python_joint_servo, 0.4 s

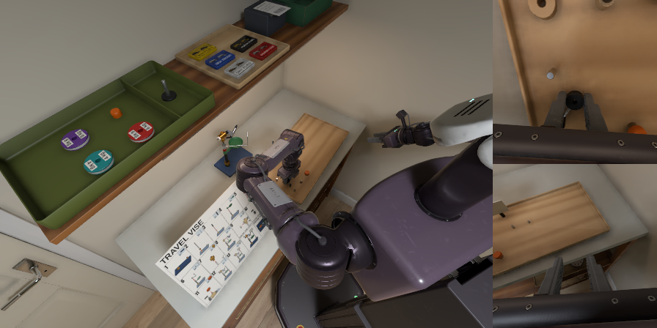R joints 61 111 -89 134 -18 -15 -90, 426 -366 201, 69 12 -71, 18 -98 0, 32. L joints 75 8 -103 68 -70 -8 -10, 491 9 21, 0 0 -100, 34 -94 0, 25. Torso joints 834. Base. Camera 15 390 988, 55 -20 -81, -41 -91 -5
right.servo_j([1.070, 1.940, -1.554, 2.345, -0.315, -0.261, -1.568])
right.gripper.move(0.032)
left.servo_j([1.313, 0.137, -1.805, 1.186, -1.222, -0.136, -0.166])
left.gripper.move(0.025)
torso.move(0.834)
base.move(0.000, 0.000, 0.000)

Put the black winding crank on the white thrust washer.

right.servo_j([1.133, 1.879, -1.418, 2.357, -0.474, -0.165, -1.350])
right.gripper.move(0.029)
left.servo_j([1.351, 0.238, -1.722, 1.245, -1.272, -0.050, -0.140])
left.gripper.move(0.000)
